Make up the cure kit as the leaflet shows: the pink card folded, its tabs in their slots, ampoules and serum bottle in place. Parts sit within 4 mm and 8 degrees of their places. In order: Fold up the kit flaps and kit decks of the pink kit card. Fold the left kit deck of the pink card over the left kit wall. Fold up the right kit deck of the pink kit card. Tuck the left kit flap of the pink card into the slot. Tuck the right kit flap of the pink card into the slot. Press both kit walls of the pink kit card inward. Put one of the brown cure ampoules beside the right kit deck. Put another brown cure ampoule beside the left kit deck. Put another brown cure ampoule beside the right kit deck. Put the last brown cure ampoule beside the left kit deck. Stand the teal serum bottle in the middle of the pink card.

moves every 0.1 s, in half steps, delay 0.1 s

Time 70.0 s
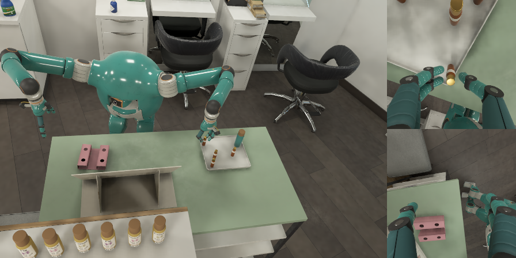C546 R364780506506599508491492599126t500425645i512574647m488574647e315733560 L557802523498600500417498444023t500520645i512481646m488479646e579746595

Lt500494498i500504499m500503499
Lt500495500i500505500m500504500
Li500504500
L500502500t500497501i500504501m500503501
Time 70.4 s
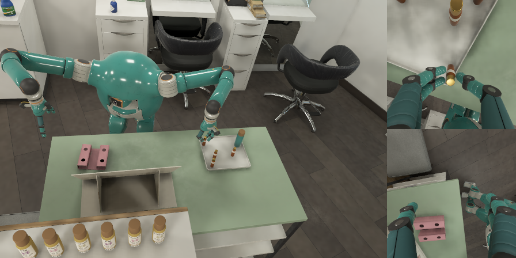C546 R364780506506599508491492599126t500425645i512574647m488574647e315733560 L557802523498600500417498444015t500515645i512485646m488483646e579747595

Lt500496500i500504500m500504500
L500500500t500496500i500505500m500504500
Lt500501500i500505500m500505500
Lt500496498i500503499m500503499
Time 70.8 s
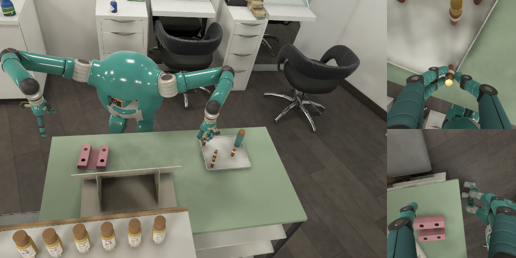C546 R364780506506599508491492599126t500425645i512574647m488574647e315733560 L557803523498600499417498444010t500513646i512487647m488485647e579746595

Lt500490496i500506497m500506497
Lt500485494i500508496m500508497
Lt500487494
Li500509496m500509496
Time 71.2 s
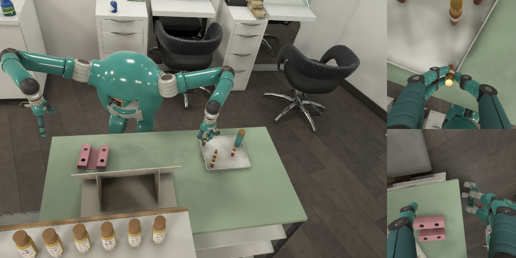C546 R364780506506599508491492599126t500425645i512574647m488574647e315733560 L557803523498600500417498444008t500512645i512488646m488486646e579746595

Lm500510496
Lt500489495e502508499
L500490500
L499474498
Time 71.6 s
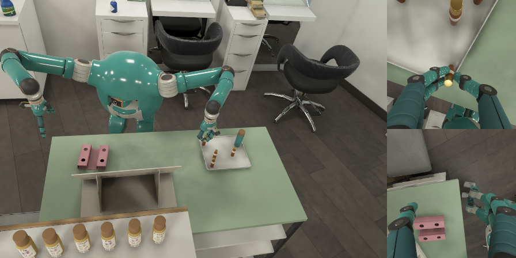C546 R364780506506599508491492599126t500425645i512574647m488574647e315733560 L557802523498600500417498444007t500511645i512489646m488486646e579747595

L490454497
L476440492
L445452485497500497500
L418474477494500496500e506490439
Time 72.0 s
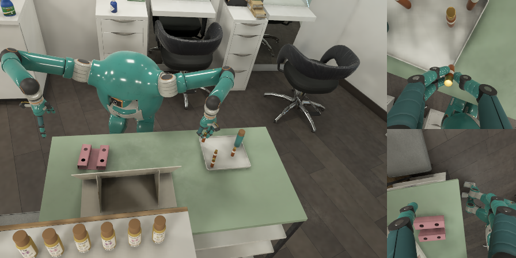C546 R364780506506599508491492599126t500425645i512574647m488574647e315733560 L550791521499600498417498444007t500511645i512489646m488486646e580746590

L404488474495500498500e504488423
L401494473495500498500e499484410
L399498473495500498500
L398498471495500498500
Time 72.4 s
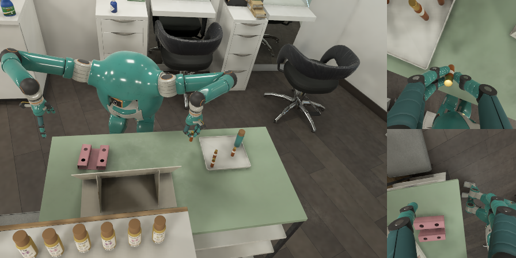C546 R364780506506599508491492599126t500425645i512574647m488574647e315733560 L532789516502600495417499444007t500511645i512489646m488486646e580742571

L399498473495500498500
L399498473495500498500
L401498473495500498500
L399498473495500498500e440478386
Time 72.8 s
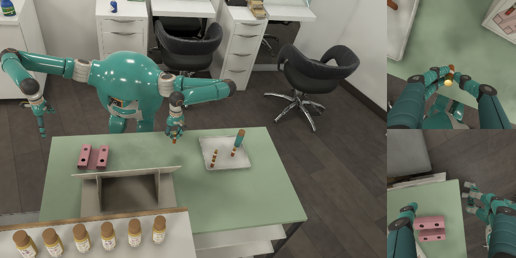C546 R364780506506599508491492599126t500425645i512574647m488574647e315733560 L507789510505599491417499444007t500511645i512489646m488486646e572738545

L399498473493500498500e428476395
L401498473493500498500e421478404
L401498473495500498500
L399498473495500498500
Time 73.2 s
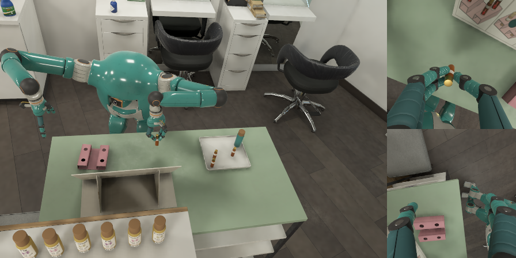C546 R364780506506599508491492599126t500425645i512574647m488574647e315733560 L488788504507599487417499444007t500511645i512489646m488486646e554733523

L399498473495500498500
L401498473494500496500e397484440
L402498474494500496500e397482452
L402498474493500498500
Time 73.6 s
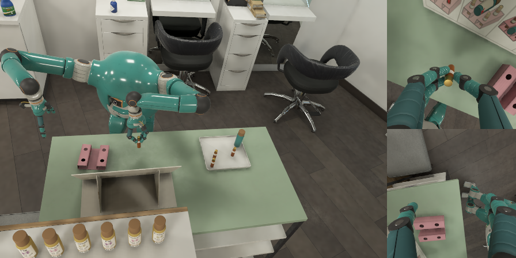C546 R364780506506599508491492599126t500425645i512574647m488574647e315733560 L466788498510598484417500444007t500511645i512489646m488486646e531730509

L402498474493500498500
L401498473493500498500
L401498473495500498500
L402496474495500498500
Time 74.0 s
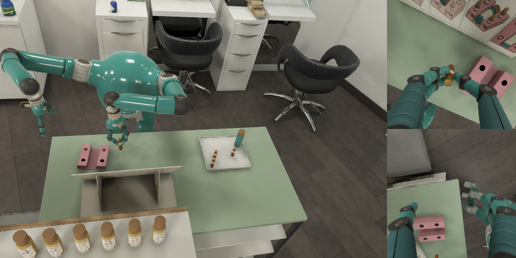C546 R364780506506599508491492599126t500425645i512574647m488574647e315733560 L441787492513597480417499444007t500511645i512489646m488486646e508730503

L402496474492500497500
L402498474492500497500e394498510
L399498473493502498500e394502516
L404500474493502498500e399508521
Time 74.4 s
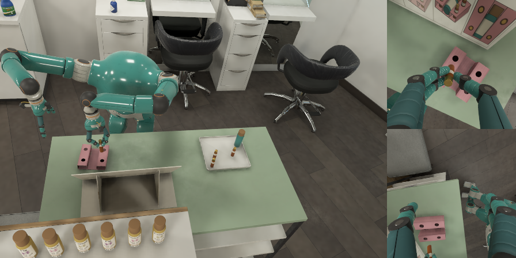C546 R364780506506599508491492599126t500425645i512574647m488574647e315733560 L419787486516596476417499444007t500511645i512489646m488486646e485730504

L416512477495500498500
L433524483496500500500
L463526489
L487522494
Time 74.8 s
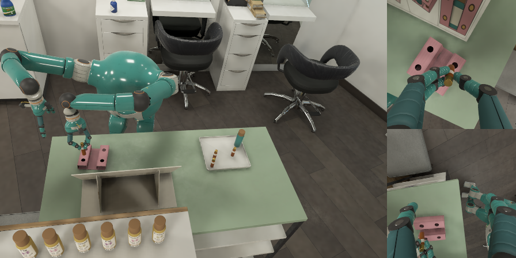C546 R364780506506599508491492599126t500425645i512574647m488574647e315733560 L405791482517595473417499444007t500511645i512489646m488486646e469734508

L497514499
L498508501
hold
Lt500489496i500508497m500511496
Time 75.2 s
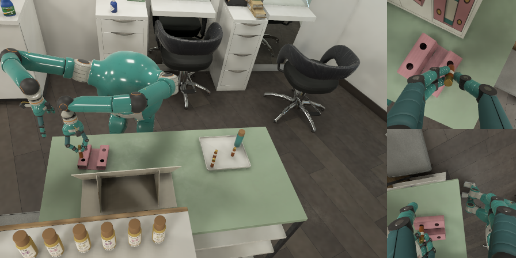C546 R364780506506599508490492599126t500425645i512574647m488574647e315733560 L404793482516595473417498444007t500511645i512489646m488486646e468735508

hold
hold
L501502497501500497500
L504504494503500497500
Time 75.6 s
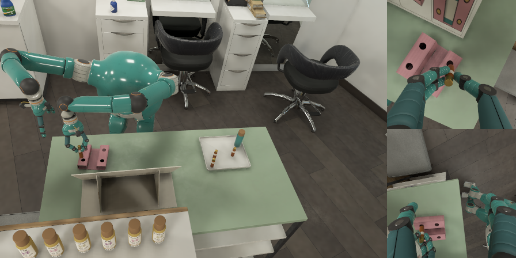C546 R364780506506599508491492599126t500425645i512574647m488574647e315733560 L404793482517595473417499444007t500511645i512489646m488486646e468736508

L505506491505500496500
L505504491505498496500
L505504491505498496500
L505506491505498496500
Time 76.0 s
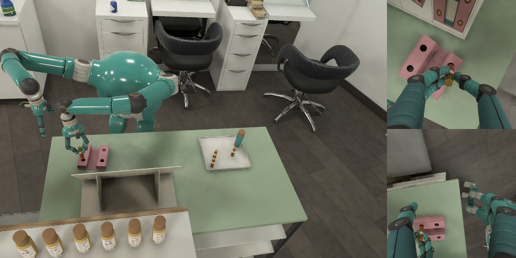C546 R364780506506599508491492599126t500425645i512574647m488574647e315733560 L405794480520595476418503443007t500511645i512489646m488486646e467737508

L502508495
L499508498
L499506503
L496504506
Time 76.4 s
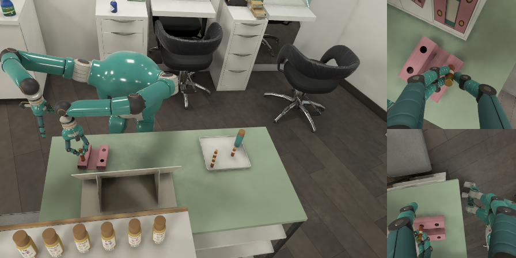C546 R364780506506599508491492599126t500425645i512574647m488574647e315733560 L406796479521595478418505443007t500511645i512489646m488486646e466738508

L499504503509500505500
L504504494517500510500
L508504488520500513500
L506504489520502513500
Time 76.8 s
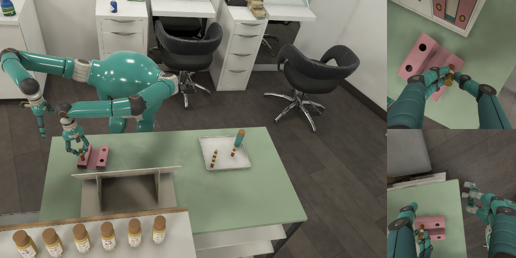C546 R364780506506599508491492599126t500425645i512574647m488574647e315733560 L406797479515598488418506444007t500511645i512489646m488486646e469740506

L506506489518500512500
L505506491518500512500
L508508493515500511500
L506508493514500509500
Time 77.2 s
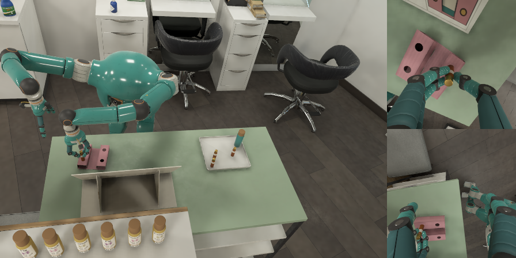C546 R364780506506599508491492599126t500425645i512574647m488574647e315733560 L407798477506600501417505444007t500511645i512489646m488486646e474744503

L504510494509500507500
L501510497
L500510500
L500512500
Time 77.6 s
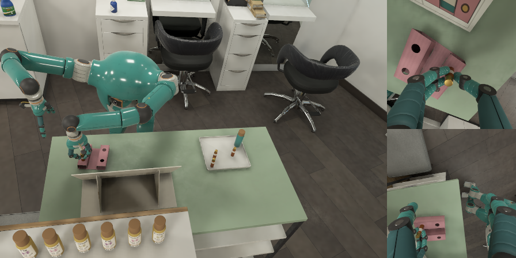C546 R364780506506599508491492599126t500425645i512574647m488574647e315733560 L408800476502600505417505445007t500511645i512489646m488486646e475746502

L500512500502500499500
L500512500
L500512500
L500512500
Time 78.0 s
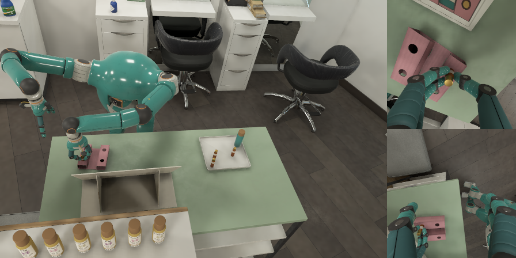C546 R364780506506599508491492599126t500425645i512574647m488574647e315733560 L408802476503600506417505445007t500511645i512489646m488486646e475748502

L500508500
L500500500
hold
hold
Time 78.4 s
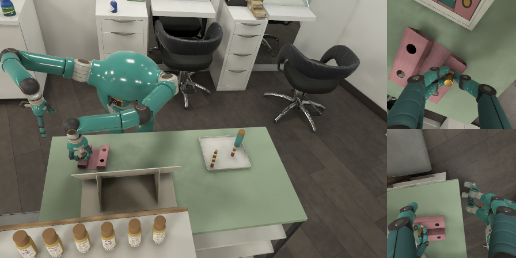C546 R364780506506599508491492599126t500425645i512574647m488574647e315733560 L408803476503600506417505445007t500511645i512489646m488486646e475748502

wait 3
Lt500491496i500506498m500509497
Lt500497499i500502500m500503499
Lt500501500i500499500m500499500
Lt500502500i500498500m500498500
Lt500503500i500497500m500497500
Lt500503500i500497500m500497500
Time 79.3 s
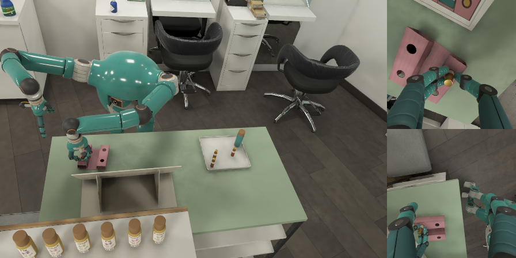C546 R364780506506599508491492599126t500425645i512574647m488574647e315733560 L408803476503600506417505445013t500514645i512486647m488483647e475748502

Li500497500
Lt500503500m500499500
Lt500504500i500497500
L500496500t500509500i500492500m500495500
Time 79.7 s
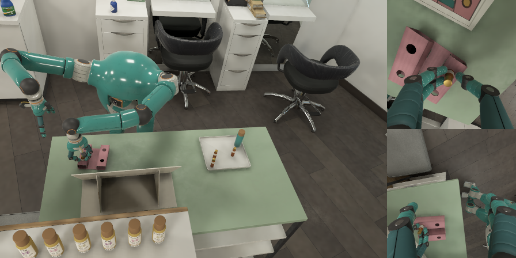C546 R364780506506599508491492599126t500425645i512574647m488574647e315733560 L408803476503600506417505445019t500518645i512483647m488482647e475748502

L500488500t500504500i500497500m500499500
L503468501t500509500i500490500m500491500
L509450501t500503500i500497500m500497500
L540452503498502501500t500507500i500492500m500492500
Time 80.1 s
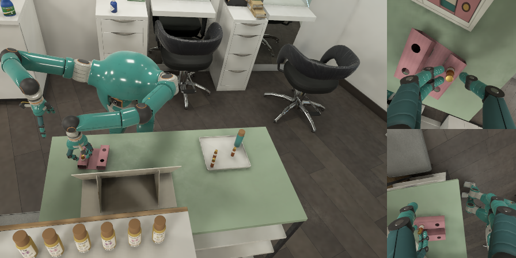C546 R364780506506599508491492599126t500425645i512574647m488574647e315733560 L408797477503600506417505445033t500526646i512475647m488476647e476744502

L576464507498504501500
L599478506501506502500i500496500
L606488507501506502500t500502500i500498500
L605494510500504500500
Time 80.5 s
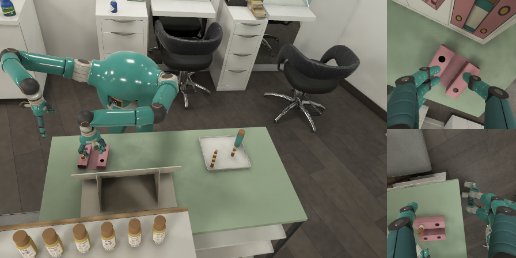C546 R364780506506599508491492599126t500425645i512574647m488574647e315733560 L431791478501600504415503448043t500530646i512471647m488471647e498741499

L603494511500504500500
L607492509502506499500
L606492507502506499500t500501500i500499500
L604494508500504500500
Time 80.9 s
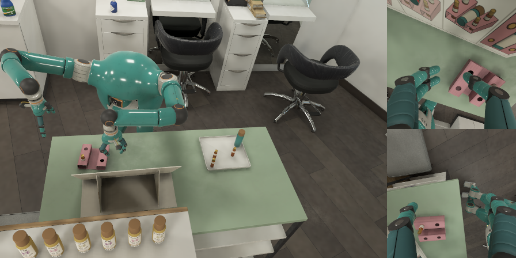C546 R364780506506599508491492599126t500425645i512574647m488574647e315733560 L451789480501600503413503451043t500531646i512470647m488470647e521740501

L605494510500504500500e596492535
L605494510500506500500
L606492507500506500500m500499500
L606494507500504500500
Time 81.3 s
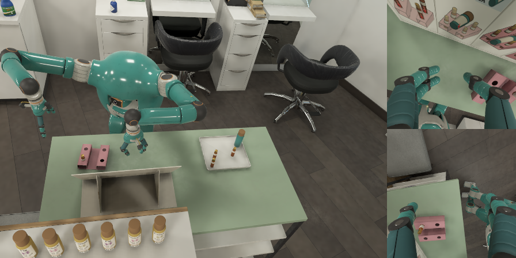C546 R364780506506599508491492599126t500425645i512574647m488574647e315733560 L475788482501600502411502454044t500531646i512470647m488470647e542740510

L607494509500504500500
L605496510500506500500
L604496508500506500500
L606496507500504500500
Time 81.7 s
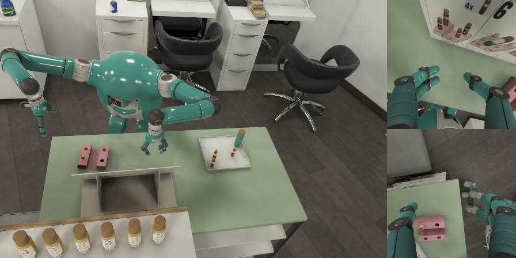C546 R364780506506599508491492599126t500425645i512574647m488574647e315733560 L501787484500600501409500458045t500531646i512470647m488470647e559741524

L605496510500504500500
L607496509500506500500
L607498509500506500500
L605498510500504500500
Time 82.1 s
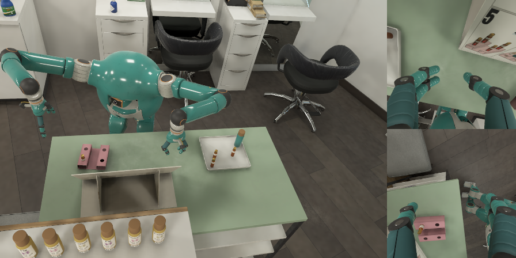C546 R364780506506599508491492599126t500425645i512574647m488574647e315733560 L521786486499600501408500462045t500531646i512470647m488470647e571741540

L605498510500504500500
L607498509500504500500
L607498509500504500500
L607498509498506501500
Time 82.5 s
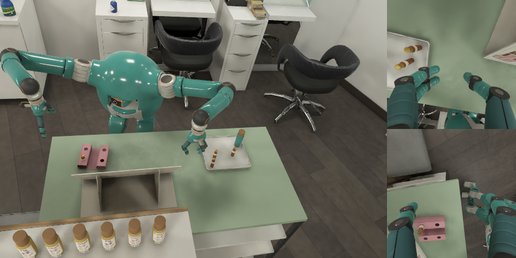C546 R364780506506599508491492599126t500425645i512574647m488574647e315733560 L548786488498600501406498465045t500531646i512470647m488470647e577741554

L604500508498506501500
L591514507
L574528507499504498500
L545532506e504504516
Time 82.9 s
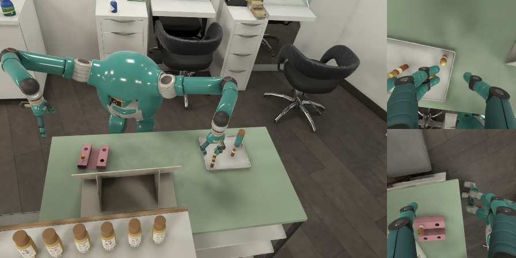C546 R364780506506599508491492599126t500425645i512574647m488574647e315733560 L565789490498600500405498468045t500531646i512470647m488470647e578740563

L518526502e503506507
L502516499e502506499
L500508500e500500500
hold
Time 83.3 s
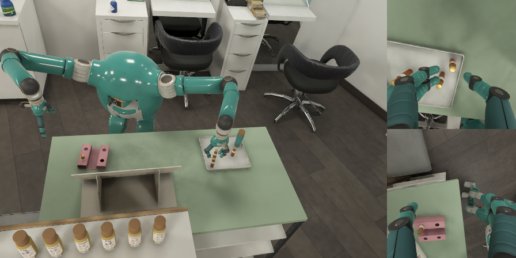C546 R364780506506599508491492599126t500425645i512574647m488574647e315733560 L567793490498600499405498468045t500531646i512470647m488470647e579741564

hold
hold
L500506496
L499514492t500499500i500501500m500501500
L498522490
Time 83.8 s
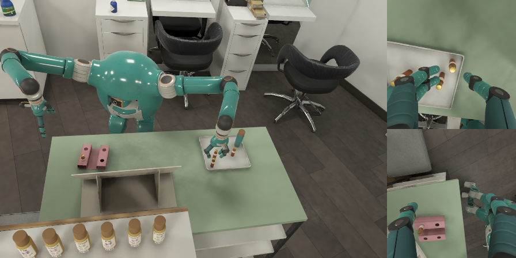C546 R364780506506599508491492599126t500425645i512574647m488574647e315733560 L567794489498600499405498468045t500531646i512470647m488470647e579741563

L499526492t500496500i500504500m500505500
L500528494t500495500i500505500m500505500
L499528496t500491500i500509500m500505500
L499526498t500495500i500505500m500505500
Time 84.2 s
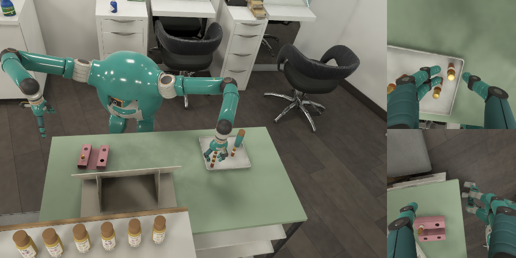C546 R364780506506599508491492599126t500425645i512574647m488574647e315733560 L567800488498600500405498468034t500526646i512475647m488475647e578741562

L500520500t500495500i500505500m500505500
L500510500t500496500i500504500m500506500
Lt500496499i500503499m500502499
Lt500498500i500502500m500502500
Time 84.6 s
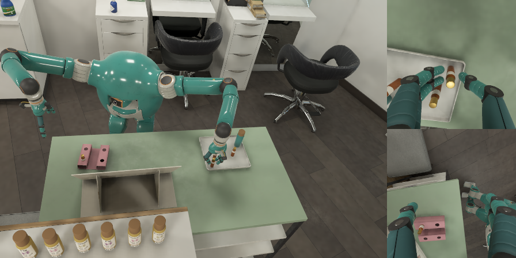C546 R364780506506599508491492599126t500425645i512574647m488574647e315733560 L567803487498600499405498468022t500519645i512481646m488480646e578741561

Lt500497499i500503499m500503499
Lt500498500i500503500m500503500
L500502500t500496500i500504500m500505500
Li500504501
Lt500496500i500504500m500504500
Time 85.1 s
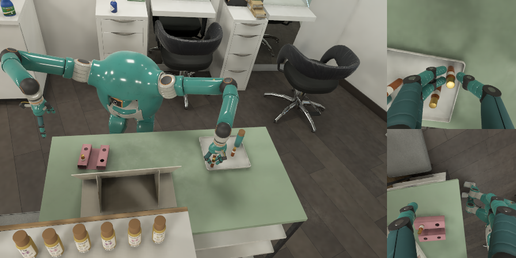C546 R364780506506599508491492599126t500425645i512574647m488574647e315733560 L567803487498600499405498468015t500516645i512485647m488484646e578741562

Lt500496500i500505500m500505500
Lt500501500i500505500m500499500
Li500505500m500499500
Li500505500
